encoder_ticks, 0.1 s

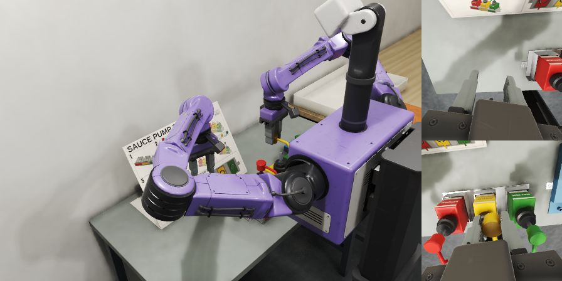R joints 127 36 73 125 -35 -94 106, 353 -69 209, 1 0 -100, 6 -100 0, 30. L joints 142 64 54 128 -33 -106 75, 383 232 222, 0 0 -100, -26 -97 0, 43. Torso joints 717. Base. Camera -325 817 925, 63 -56 -54, -69 -72 -7
3488,2452,2877,3465,1654,976,3259,30,3664,2777,2664,3504,1676,845,2902,43,717,0,0,2048

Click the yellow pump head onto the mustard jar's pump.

3529,2420,2895,3520,1684,1018,3361,19,3665,2776,2665,3503,1678,844,2902,43,716,0,0,2048
